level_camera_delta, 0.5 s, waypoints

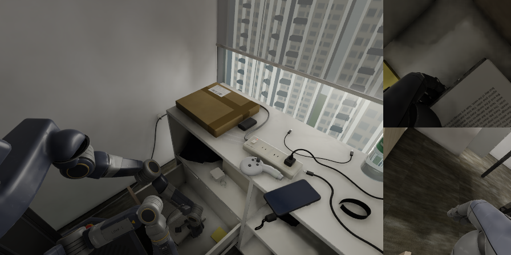R -109 816 228, 1 100 3, 38 2 -93, 96, tips 15 -12 123, 21 106 124, 4 106 125, -13 107 122, -28 104 102. L -98 1183 517, -42 73 53, -45 -68 58, 49, tips 15 -16 124, 21 -82 125, 4 -78 126, -13 -78 122, -27 -84 109. Camera 1287, -5 66 75, 100 7 0

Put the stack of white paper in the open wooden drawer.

R500500500500500500500 L500508501496500496510t500506500i500497500m500494500r501493500l500498501
